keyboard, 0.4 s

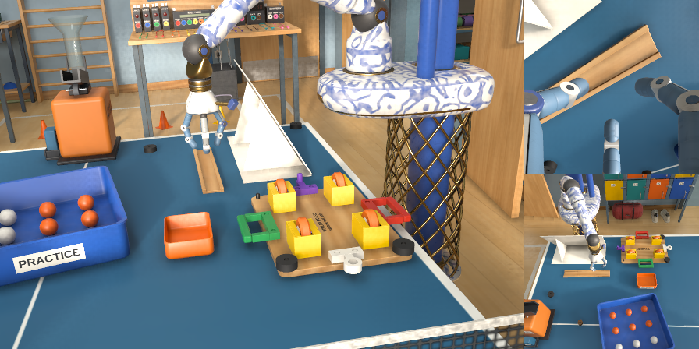R -174 456 1371, 0 100 1, -79 1 -62, 54, tips 0 -35 147, 30 18 147, -30 17 147. Base. Camera 566, -2 37 93, 100 5 0

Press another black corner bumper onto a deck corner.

> x1 B 50 -99 0.0
